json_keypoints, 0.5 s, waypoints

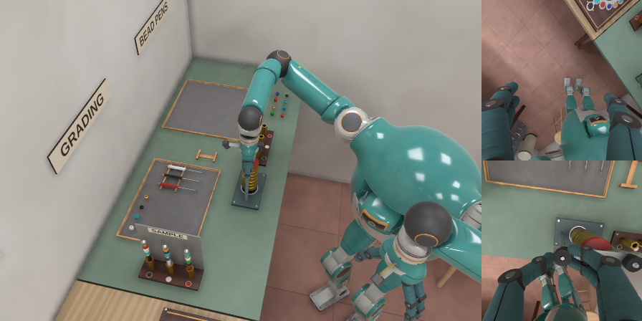R 379 -362 191, 0 0 -100, -58 -81 0, 19, tips 0 -19 145, 12 17 146, -12 17 147. L 431 218 444, 0 0 -100, 0 -100 0, 126, tips 0 75 145, 12 -74 147, -12 -74 147. Base. Camera 877 341 1222, -37 -55 -75, -84 54 2
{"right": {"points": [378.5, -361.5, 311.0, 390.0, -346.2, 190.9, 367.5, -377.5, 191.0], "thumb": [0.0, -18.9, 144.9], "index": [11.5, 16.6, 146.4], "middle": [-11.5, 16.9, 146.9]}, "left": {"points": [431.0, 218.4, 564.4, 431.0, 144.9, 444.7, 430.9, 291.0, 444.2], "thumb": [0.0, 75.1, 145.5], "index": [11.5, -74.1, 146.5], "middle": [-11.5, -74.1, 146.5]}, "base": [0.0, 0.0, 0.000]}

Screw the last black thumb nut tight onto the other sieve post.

{"right": {"points": [378.4, -361.2, 311.9, 392.4, -342.5, 192.0, 365.5, -380.5, 191.9], "thumb": [0.0, -22.6, 144.0], "index": [11.5, 21.5, 145.8], "middle": [-11.5, 21.9, 146.3]}, "left": {"points": [431.0, 218.1, 564.1, 431.1, 145.0, 444.2, 430.9, 291.1, 444.1]}}
